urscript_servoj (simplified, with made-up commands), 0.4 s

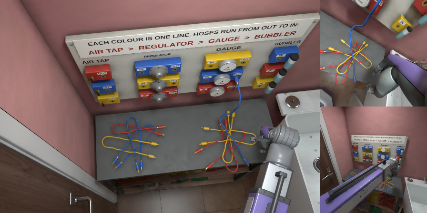R joints 36 96 64 0 -79 -12, 520 -329 194, -34 10 -93, 84 -40 -35, 9, tips 15 28 122, 15 67 123, 6 36 87, -9 31 79, -18 32 70. Torso joints 686. Base. Camera 327 128 1277, 38 -9 -92, -24 -97 0
servoj([0.6273, 1.6730, 0.064, 0.0051, -1.3844, -0.2087])
rq_move(230)
set_thumb([0.015, 0.028, 0.122])
set_index([0.015, 0.067, 0.123])
set_middle([0.006, 0.036, 0.087])
set_ring([-0.009, 0.031, 0.079])
set_little([-0.018, 0.032, 0.070])
set_torso([0.686])
set_base([0.000, 0.000, 0.0000])

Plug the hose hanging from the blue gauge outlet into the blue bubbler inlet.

servoj([0.6812, 1.5911, 0.060, 0.0631, -1.3425, -0.0339])
set_middle([0.006, 0.036, 0.088])
set_ring([-0.009, 0.032, 0.078])
set_little([-0.018, 0.032, 0.071])
set_base([0.000, 0.000, -0.0001])
